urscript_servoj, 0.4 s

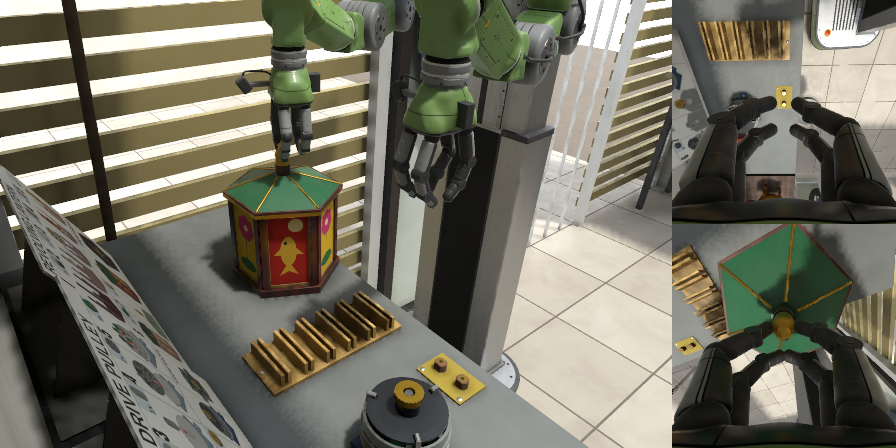R joints -25 -14 86 40 121 146 -102, 470 -16 257, 0 0 -100, -37 -93 1, 21, tips 18 -18 146, 18 18 146, -18 6 142, -18 -6 142. L joints 16 -25 94 48 106 164 86, 455 302 293, 0 0 -100, -100 7 0, 15, tips 18 15 146, 18 -16 146, -18 -15 147, -18 15 146. Torso joints 824. Base. Camera 974 721 610, -55 -67 -50, -77 63 1
servoj([-0.4380, -0.2370, 1.4961, 0.6917, 2.1128, 2.5520, -1.7776]) # right
rq_move(213) # right
set_thumb([0.018, -0.018, 0.146]) # right
set_index([0.018, 0.018, 0.146]) # right
set_middle([-0.018, 0.006, 0.142]) # right
set_ring([-0.018, -0.006, 0.142]) # right
servoj([0.2724, -0.4308, 1.6489, 0.8447, 1.8536, 2.8557, 1.5072]) # left
rq_move(225) # left
set_thumb([0.018, 0.015, 0.146]) # left
set_index([0.018, -0.016, 0.146]) # left
set_middle([-0.018, -0.015, 0.147]) # left
set_ring([-0.018, 0.015, 0.146]) # left
set_torso([0.824])
set_base([0.000, 0.000, 0.0000])

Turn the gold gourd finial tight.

servoj([-0.4481, -0.1253, 1.3626, 0.7418, 2.0555, 2.6209, -0.8990]) # right
rq_move(242) # right
set_thumb([0.018, -0.003, 0.140]) # right
set_index([0.018, -0.004, 0.136]) # right
set_middle([-0.018, -0.004, 0.138]) # right
set_ring([-0.018, 0.004, 0.138]) # right
servoj([0.2727, -0.4355, 1.6649, 0.8301, 1.8662, 2.8427, 1.5192]) # left
rq_move(226) # left
set_thumb([0.018, 0.014, 0.146]) # left
set_torso([0.823])
set_base([0.000, 0.000, -0.0002])
